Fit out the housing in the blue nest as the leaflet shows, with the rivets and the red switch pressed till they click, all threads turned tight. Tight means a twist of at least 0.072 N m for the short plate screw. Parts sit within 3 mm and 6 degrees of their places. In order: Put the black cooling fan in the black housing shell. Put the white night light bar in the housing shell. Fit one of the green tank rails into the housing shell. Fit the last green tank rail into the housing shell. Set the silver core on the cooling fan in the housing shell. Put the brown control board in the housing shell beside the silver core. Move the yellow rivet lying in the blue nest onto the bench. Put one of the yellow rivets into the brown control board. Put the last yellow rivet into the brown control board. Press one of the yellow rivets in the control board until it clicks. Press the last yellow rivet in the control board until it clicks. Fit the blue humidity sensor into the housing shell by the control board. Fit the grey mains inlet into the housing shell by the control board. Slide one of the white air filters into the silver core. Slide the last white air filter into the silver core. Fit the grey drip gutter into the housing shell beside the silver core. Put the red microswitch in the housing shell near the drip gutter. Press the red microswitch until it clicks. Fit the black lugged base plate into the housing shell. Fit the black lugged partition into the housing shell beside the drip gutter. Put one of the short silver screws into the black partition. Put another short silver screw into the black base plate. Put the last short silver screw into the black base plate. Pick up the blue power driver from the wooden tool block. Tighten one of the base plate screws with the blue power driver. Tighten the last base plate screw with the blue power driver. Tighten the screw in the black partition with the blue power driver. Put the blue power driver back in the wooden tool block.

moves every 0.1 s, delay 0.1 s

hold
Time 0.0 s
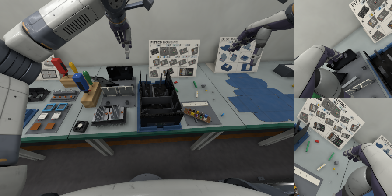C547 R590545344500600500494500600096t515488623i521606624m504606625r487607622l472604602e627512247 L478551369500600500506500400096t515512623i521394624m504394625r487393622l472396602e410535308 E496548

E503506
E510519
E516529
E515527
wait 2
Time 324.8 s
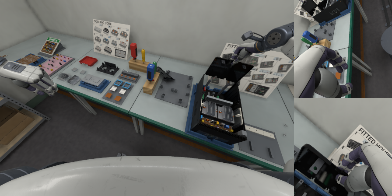C554 R624590375496600504526497597000t515539624i523554625m507551625r490543556l478542551e634551268 L392586317500600500400500492030t515476624i523431625m507431625r490460566l478461560e357552240 E500554

R500500500501501499500
R500501500502501499500
R500504499502501499500
R500506499
R500507500
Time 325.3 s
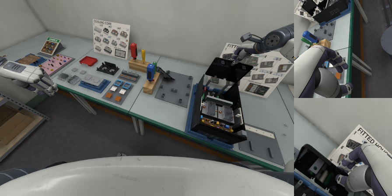C554 R624591375497600506527495596000t515539624i523554625m507551625r490543556l478542551e634551267 L392586317500600500400500492030t515476624i523431625m507431625r490460566l478461560e357552240 E500554

R500507500
R501505500
R502502499
R504500499
R503500499
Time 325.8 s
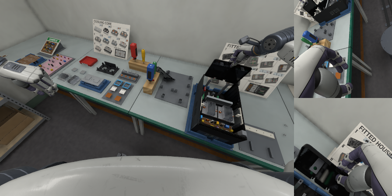C554 R625593375498600506527495596000t515539624i523554625m507551625r490543556l478542551e634552267 L392586317500600500400500492030t515476624i523431625m507431625r490460566l478461560e357552240 E500554

R501501499500500499500
R499501500499500498500
R498502501
R497502501499500498500
R498503501499500498500
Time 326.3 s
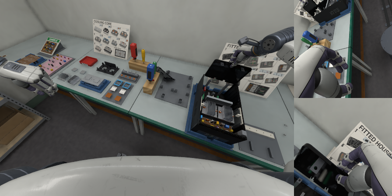C554 R625594375499600506527495596000t515539624i523554625m507551625r490543556l478542551e634552267 L392586317500600500400500492030t515476624i523431625m507431625r490460566l478461560e357552240 E500554

R498503501499500498500
R499503501
R498504500t500508498m499495498
R498505500
R499505500
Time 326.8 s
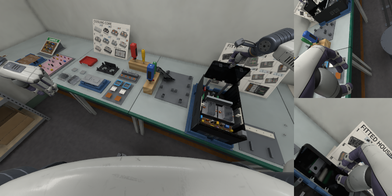C554 R624596376502600504527495596000t515539624i523554625m506551626r490543556l478542551e633552268 L392586317500600500400500492030t515476624i523431625m507431625r490460566l478461560e357552240 E500554

hold
hold
hold
R500509500
R500519500
R500526500
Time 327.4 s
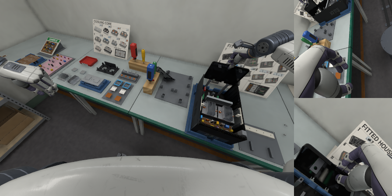C554 R624598376502600505527495596000t515539624i523554625m506551626r490543556l478542551e633553268 L392586317500600500400500492030t515476624i523431625m507431625r490460566l478461560e357552240 E500554

R500526500500500499500
R499525500
R499524500i500498500m500495497
R499524500
R500525500
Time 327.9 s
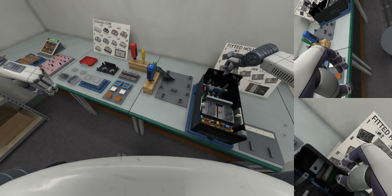C554 R624609376503600504526495596000t515539624i523554625m506551626r490543556l478542551e633556269 L392586317500600500400500492030t515476624i523431625m507431625r490460566l478461560e357552240 E500554

R500525501e498504504
R500524500e498503505
R500517500
R500510500
R500505500
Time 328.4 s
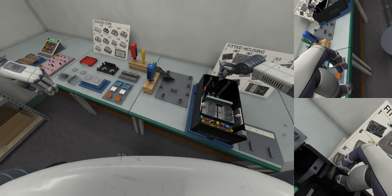C554 R624622376502600504526495596000t516539624i524554625m507551625r490543556l478542551e632558270 L392586317500600500400500492030t515476624i523431625m507431625r490460566l478461560e357552240 E500554

R500504500
R500503500
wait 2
R500501500t500506498m499496498
Rt500502499i500499499m500499499
Rt500499500i500501500m500501500
Rt500497500i500504500m500503500
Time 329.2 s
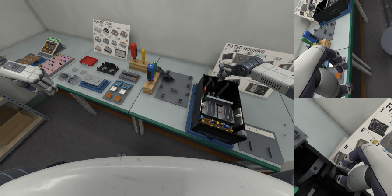C554 R624624376502600505527495596000t516538624i524554625m507552625r490543556l478542551e632559270 L392586317500600500400500492030t515476624i523431625m507431625r490460566l478461560e357552240 E500554

Rt500495500i500505500m500505500
Rt500486500i500513500m500516500r500499502l501498503
Rt500490500i500511500m500513500r500498506l501497504
Ri500507500r500499504l500499504
Rl501498503
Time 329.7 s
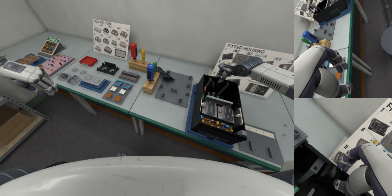C554 R624624376502600504527495596025t515526624i524567625m507566625r490541560l478540554e632559270 L392586317500600500400500492030t515476624i523431625m507431625r490460566l478461560e357552240 E500554

Rr500500502l501498503
R500499500l501499503
R500493500r500500502
R500486500r500500502
R500477500r500500502l500500501
R500472500r500500502l500500501
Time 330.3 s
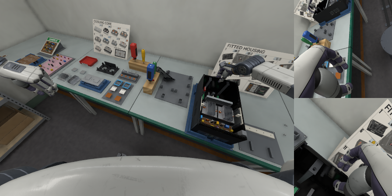C554 R624622376502600504526495596027t515526624i524567625m507567625r490541563l479539558e632558270 L392586317500600500400500492030t515476624i523431625m507431625r490460566l478461560e357552240 E500554

R500471500
R500475500r500499501
R500485500r500499501
hold
R500500500
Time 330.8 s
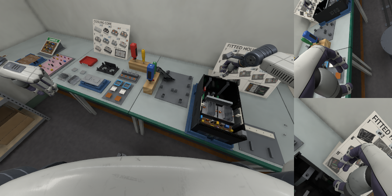C554 R624610376502600505527495596027t515526624i524567625m507567625r490540566l478539559e633556269 L392586317500600500400500492030t515476624i523431625m507431625r490460566l478461560e357552240 E500554

hold
hold
B499500497
B499498489
B499496478
B498495465
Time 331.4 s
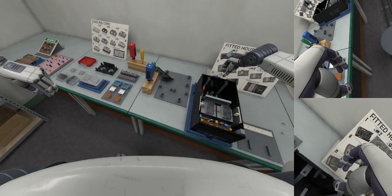C554 R624609376503600504526495596027t516526624i524567625m507567625r490540566l479539559e633556270 L392586317500600500400500492030t515476624i523431625m507431625r490460566l478461560e357552239 E500554

B497493453
B497491443
B497489435
B497488428
B497487422
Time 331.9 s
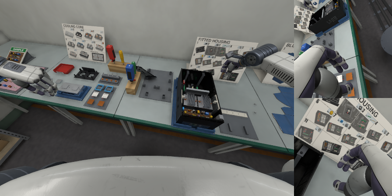C554 R624609376503600505527495596027t516526624i524567625m507567625r490540566l479539559e631556272 L392586317500600500400500492030t515476624i523431625m507431625r490460566l478461560e356552237 E500554

B498486419
B499486418
B499486418
B500486421
B501487424
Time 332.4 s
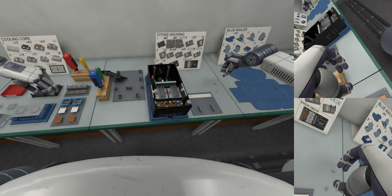C554 R624610376502600505527495596027t515526624i524567625m507567625r490540566l479539559e631556272 L392586317500600500400500492030t515476624i523431625m507431625r490460566l478461560e356552236 E500554

B502488430
B502490438
B502491447
B502493457
B502495469
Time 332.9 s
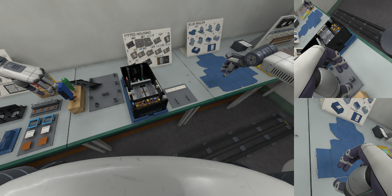C554 R624610376502600505526495596027t515526624i524567625m507567625r490540566l479539559e632556271 L392585317500600500400500492030t515476624i523431625m507431625r490460566l478461560e356552238 E500554

B501498482
hold
hold
hold
hold
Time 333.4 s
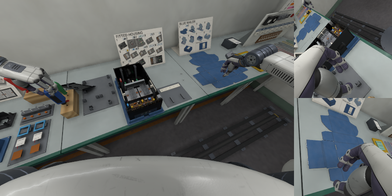C554 R624609376502600504526495596027t515526624i524567625m507567625r490540566l479539559e633556269 L392586317500600500400500492030t515476624i523431625m507431625r490460566l478461560e357552240 E500554

hold
Li500499500
Lt500506501i500493502m499505497
Lt500517502i497480502m498517484
Lt500527501i495474501m499525464
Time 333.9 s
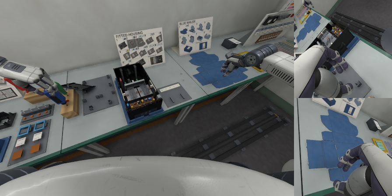C554 R624610376502600504527495596027t515526624i524567625m507567625r490540566l479539559e633556269 L392586317500600500400500492034t515479625i523426627m506435623r490460566l478461560e357552240 E500554

Lt500528498i495473497m501516460
Lt500520497i494484496m501505472
Lm501502488
Lm500501494
Lm500501496
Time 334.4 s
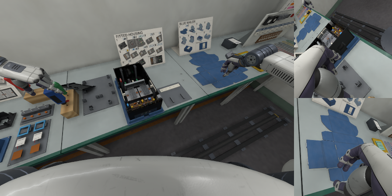C554 R624610376502600504526495596027t515526624i524567625m507567625r490540566l479539559e633556269 L392586317500600500400500492070t515511623i515396624m506456578r490460566l478461560e357552240 E500554

R499499497 L499500502500499501500t500492501i500508501
R496495487500499500500 L496500508500495502500t500484501i500512501
R493490475500498500500 L492500515500491505500t500485501i500511500
R490484462499497501500 L488500521500487507500t500488500i500506499
R488481454499496501500 L486500526500485509500t500488500i500508499
